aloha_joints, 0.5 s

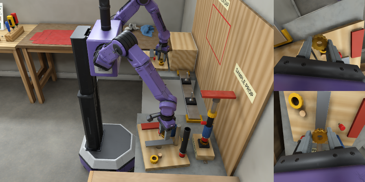R joints 151 36 -26 103 -15 -42 -35, 406 -518 926, 0 -1 -100, -44 90 -1, 42. L joints 143 -4 -9 118 27 -31 45, 432 292 919, 0 1 -100, -87 50 1, 40. Torso joints 786. Base. Camera 283 -1321 1808, -2 80 -60, 100 4 1
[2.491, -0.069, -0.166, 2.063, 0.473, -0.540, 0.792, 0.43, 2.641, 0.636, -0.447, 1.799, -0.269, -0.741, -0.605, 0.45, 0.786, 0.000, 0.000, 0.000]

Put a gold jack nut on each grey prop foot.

[2.422, -0.237, -0.028, 1.681, 0.518, -0.880, 1.202, 0.32, 2.666, 0.414, -0.191, 1.982, -0.267, -0.751, -0.535, 0.34, 0.786, 0.000, 0.000, 0.000]
